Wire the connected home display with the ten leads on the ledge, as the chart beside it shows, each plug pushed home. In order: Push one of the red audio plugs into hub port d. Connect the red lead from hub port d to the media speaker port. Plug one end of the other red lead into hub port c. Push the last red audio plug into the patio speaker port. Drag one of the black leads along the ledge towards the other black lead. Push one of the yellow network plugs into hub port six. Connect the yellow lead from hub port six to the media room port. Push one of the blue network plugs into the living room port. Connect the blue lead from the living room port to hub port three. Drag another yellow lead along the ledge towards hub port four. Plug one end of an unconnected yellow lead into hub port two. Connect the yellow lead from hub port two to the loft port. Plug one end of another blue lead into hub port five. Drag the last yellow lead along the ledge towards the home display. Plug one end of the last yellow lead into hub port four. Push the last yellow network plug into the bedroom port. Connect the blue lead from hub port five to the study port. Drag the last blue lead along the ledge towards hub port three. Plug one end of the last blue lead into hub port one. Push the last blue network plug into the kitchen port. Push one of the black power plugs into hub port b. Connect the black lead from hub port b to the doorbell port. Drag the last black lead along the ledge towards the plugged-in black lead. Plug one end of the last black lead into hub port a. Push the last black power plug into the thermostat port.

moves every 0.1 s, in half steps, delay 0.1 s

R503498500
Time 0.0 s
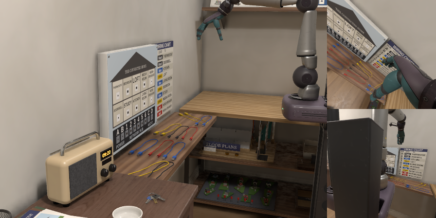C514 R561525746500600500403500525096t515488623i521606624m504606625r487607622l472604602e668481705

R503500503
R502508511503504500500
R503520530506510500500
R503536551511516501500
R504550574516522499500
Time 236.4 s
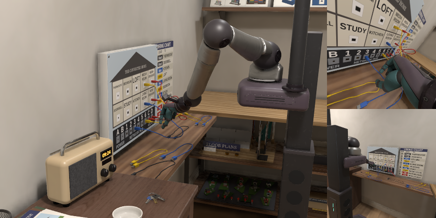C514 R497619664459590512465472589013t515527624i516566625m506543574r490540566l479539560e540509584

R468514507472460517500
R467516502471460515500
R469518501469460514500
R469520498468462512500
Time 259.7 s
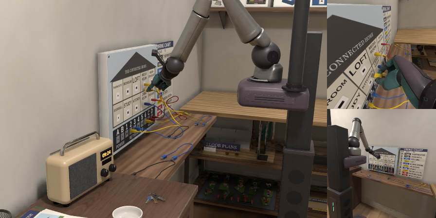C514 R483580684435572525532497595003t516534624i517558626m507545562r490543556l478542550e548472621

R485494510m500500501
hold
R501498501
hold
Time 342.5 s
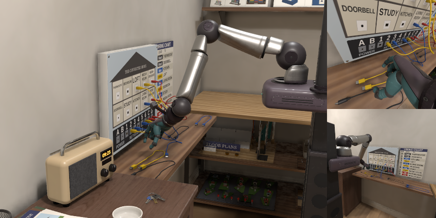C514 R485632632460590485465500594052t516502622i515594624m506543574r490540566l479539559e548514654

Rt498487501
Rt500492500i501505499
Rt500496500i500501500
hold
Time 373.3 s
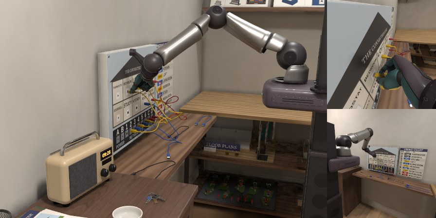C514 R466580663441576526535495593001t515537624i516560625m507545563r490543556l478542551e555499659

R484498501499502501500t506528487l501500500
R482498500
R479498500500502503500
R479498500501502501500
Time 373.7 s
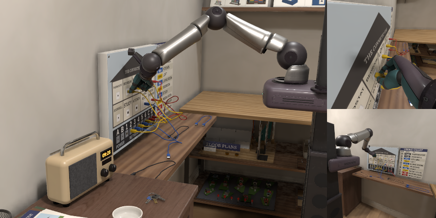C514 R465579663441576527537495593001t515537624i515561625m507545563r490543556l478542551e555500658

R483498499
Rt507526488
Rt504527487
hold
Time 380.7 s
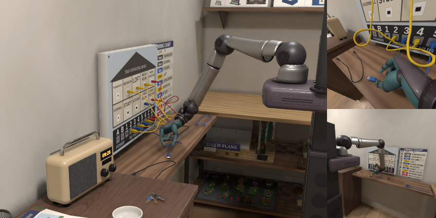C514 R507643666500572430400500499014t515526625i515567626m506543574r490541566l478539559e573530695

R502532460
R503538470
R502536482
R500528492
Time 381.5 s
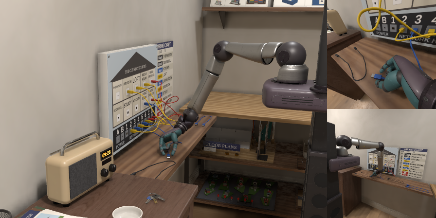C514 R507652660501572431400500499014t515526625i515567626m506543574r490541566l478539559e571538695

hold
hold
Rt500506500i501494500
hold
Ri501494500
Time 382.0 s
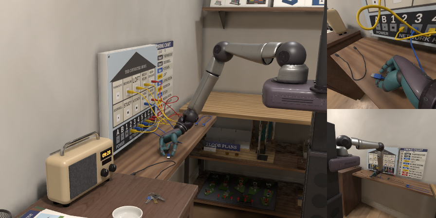C514 R507653660501572431400500499007t516531625i516562626m506543574r490541566l478539559e571538695

Rt499505500i500494500
Rt499505500i500494500
Rt499501499i500498499
Rt500506498i501494498m500500499r500500499
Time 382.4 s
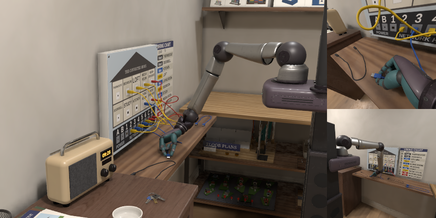C514 R507653660501572431400500499004t516532625i516559626m506543574r490541566l478539559e571538695

Rt501510496i502490496m500500497r500500497l501500498
Rt500508498i501493498
Rt500506498i501494498m500500497r500500497l501500497
Rm500500497r500500497
Rm500500497r500500497l500500498
Rm500500497r500500497l500500498
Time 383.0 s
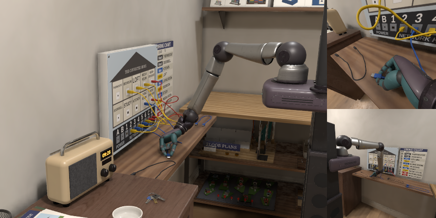C514 R507653660501572431400500499004t516533624i516558625m506544570r490540562l479540556e571538695

hold
Rt500508498i501493498m500500498r500501498l500501498
R501492499t501512497i502489496m500501498
R502484496t501514496i502487495m500500497r500501498l500501498
R501474489501506501500t501514496i502486495m500500497r500501498l500501498
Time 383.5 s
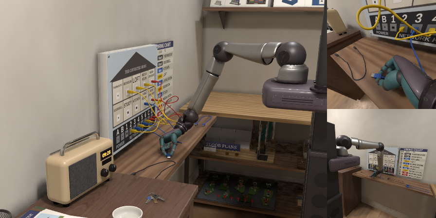C514 R507652659501572431400500499003t515533624i516558625m507544566r490541559l479541553e571537695

R500468479501512501500m500500497
R498468467500518500500m500501498r500501498
R494470457500524500500e539494532
R490476447500532500500e560516546
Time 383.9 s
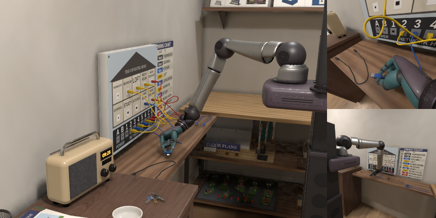C514 R506648656495572431400500507003t515533624i516558625m507545563r490542557l478541552e575533698

R491478441500536500500e579544556
R492480443500534500500e559544539
R494482449499530499500
R494486454499528499500
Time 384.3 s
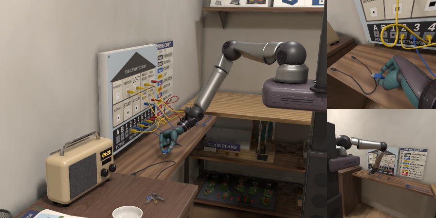C514 R503644646481572434404500528003t515533624i516558625m507545563r490542556l478541551e585539704

R490486455500532500500
R486484451500538500500e393438413
R482478449501544501500t503517494i503483493r499501499e394438405
R477472451503548500500t503520493i503480492e405450402
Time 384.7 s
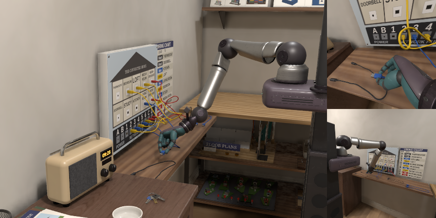C514 R501642639470572437410501544003t515533624i516558625m507545563r490542556l478541551e570530693

R477468456503550500500t503523491i504478490
R477466459501552499500t503526490i505475489l500500499
R475462463500550500500t504528488i506473487
R474460467500550500500t504530487i506471486
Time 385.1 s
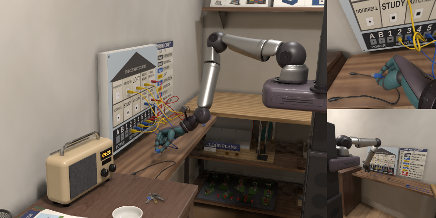C514 R496636632454572449426500567002t516534624i516558625m507545563r490543556l478542551e559525680

R470458473501550501500
R469454477500550500500t504529487
R470452484500550500500
R469450490500550500500
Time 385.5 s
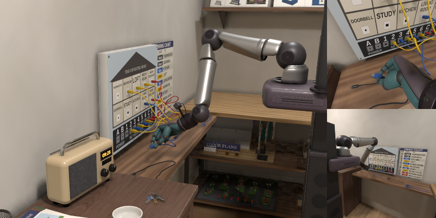C514 R490630628441572464448500585002t516534624i516558625m507545563r490543555l478541550e553522670

R469448498500550500500t503526489i505474487
R469446504500550500500t504529487i506471485
R467444514500550500500t503526489i505474487
R467442524501548501500t503523491i504476489m500500499
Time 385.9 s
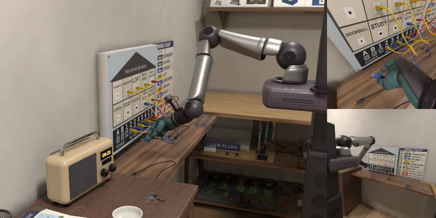C514 R484621629433572482474500597002t516535624i516558625m507545563r490543555l478541550e550519663

R468440536501548501500t503520492i504479491e497490487
R470440551501548501500t502513496i502486495l500501500
R475442565500550500500
R480446580501550501500
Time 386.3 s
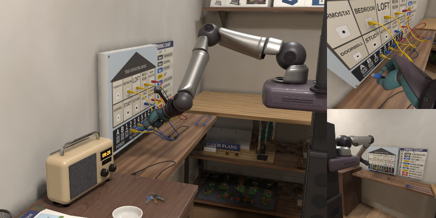C514 R478611636431572502502500600003t516534624i516558625m507545562r490543555l478542550e550517662

R489456590501546501500l501500500
R497468596503540503500
R495482593503532503500
R485492580504524502500
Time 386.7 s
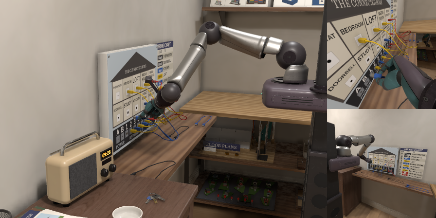C514 R476604653433571522530499596003t516533624i517558625m507545562r490543555l478542550e552515665

R475496559503516500500
R471498539t501515496
R476498524
hold
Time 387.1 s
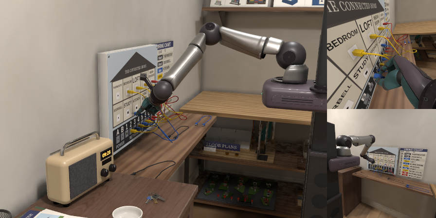C514 R473604661435571527536498593003t516533624i517558626m507545562r490543555l478542550e552517665

hold
hold
hold
hold
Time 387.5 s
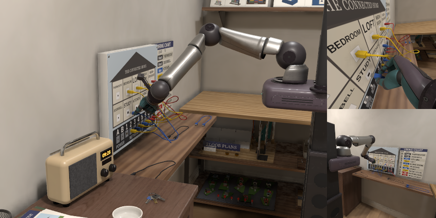C514 R471604662435571527536498593003t515534625i517558626m507545562r490543555l478542550e551517665

hold
hold
R499498501496502498500t501514495
R494498502493504495500t501512496i501487496
R493496504492506494500i501488496
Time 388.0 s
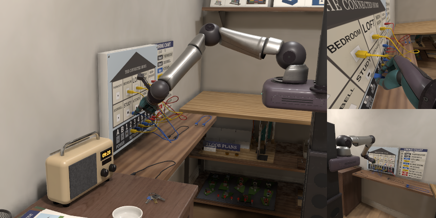C514 R471604662436572527537499593003t515534624i516558626m507545562r490543555l478542550e551517665

R494496505492506494500t501511497
R494496505i502489496m500500501
R494498505t501510497
R493498504
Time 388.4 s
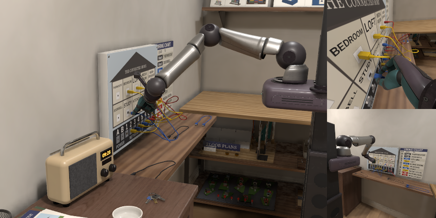C514 R469604663438574526540501592003t515533625i516558626m507545563r490543555l478542550e551518665

R493498504i502490497
R493498504
R493498504
hold
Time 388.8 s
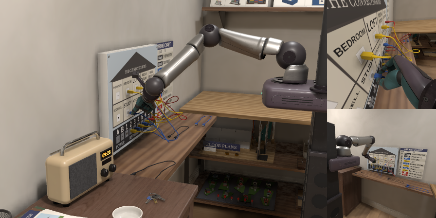C514 R468604664439575526540501592003t515534624i516559626m507545563r490543555l478542550e551519665

Rt501511497i501487496
Rt502513496i502485495
Rt502515495i502484494
Rt503517494i503482493
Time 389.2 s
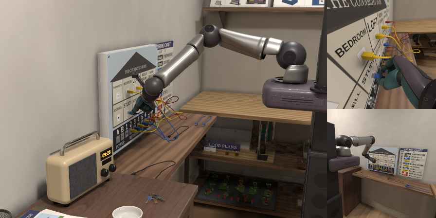C514 R468604664439575526540501592002t514534624i516559626m507545563r490543555l478542550e551519665

Rt503518494i503480492
Rt503519493i504480492
hold
hold
R496498501
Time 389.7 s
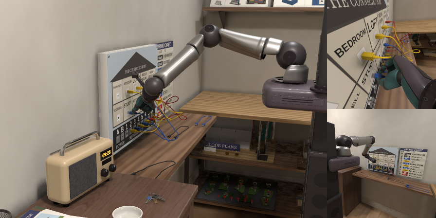C514 R468604664439575526540501592002t514535624i519559626m507545563r490543555l478542550e551519665

R491498502
hold
hold
R493498501
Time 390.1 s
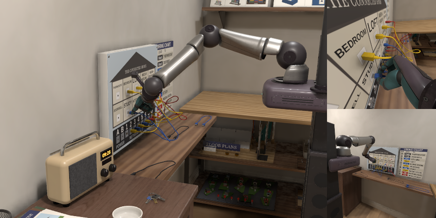C514 R468604664439575526540501592001t513536623i519559626m507545563r490543555l478542550e551519665

hold
hold
R493498495500512500500
R491498492500522500500t505525490i502471486r500500501
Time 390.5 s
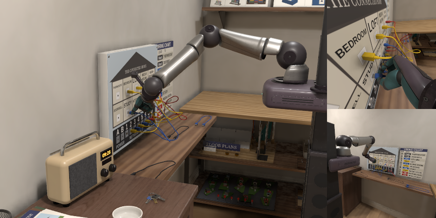C514 R467604664439575527541501591001t513536623i519559626m507545563r490543555l478542550e551519664

R488500492500522500500t505528488i502468484
R488500495t506528488
R489500497
R487498501i506467483
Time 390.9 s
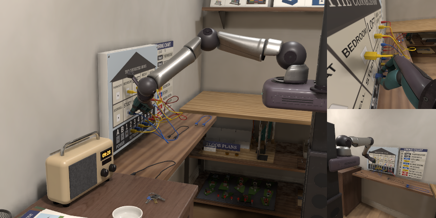C514 R466604664443575533550501586000t511538623i516560626m507545563r490543556l478542551e548522660

R484500501i506466483r500500499
R482500500
R482502500
R479502500
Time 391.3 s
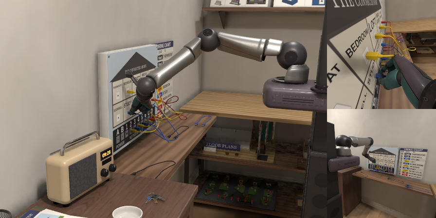C514 R465604664443575533551501586000t509538623i515561626m507545563r490543556l478542550e548523659

hold
hold
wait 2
R490500501
R494498502
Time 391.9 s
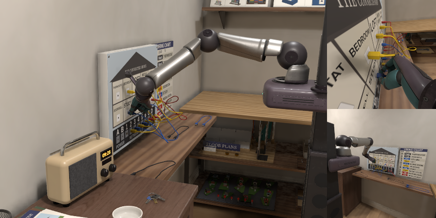C514 R465604663443575533551501586000t508540622i515562627m507545563r490543556l478542550e548524659

R497498503
R499498501
R496498501
R491498502
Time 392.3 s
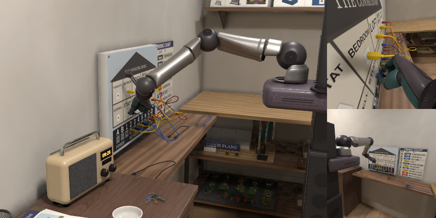C514 R465604664443575533550501586000t509539622i515561627m507545563r490543556l478542550e548523659

R489498502
R484500503
R483500505
R483500505
